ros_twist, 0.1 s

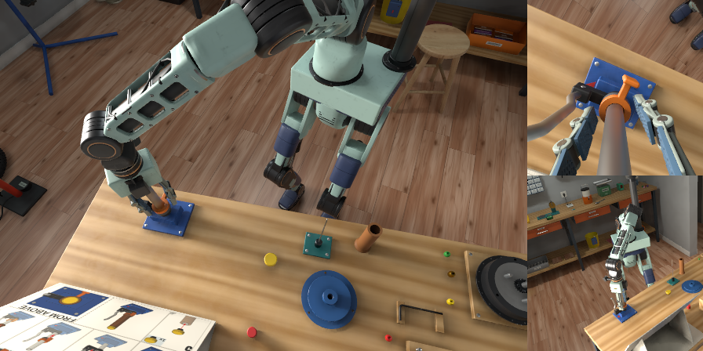R 592 -190 890, 0 0 -100, -88 48 0, 55. Base. Camera 684 247 1574, -39 -32 -86, -57 82 -5

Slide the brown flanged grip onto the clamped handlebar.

twist: {linear: {x: 0.000, y: 0.002, z: 0.118}, angular: {x: 0.00, y: 0.00, z: 0.00}}
gripper: {position: 0.055}
cmd_vel: {linear: {x: 0.000, y: 0.000}, angular: {z: 0.00}}
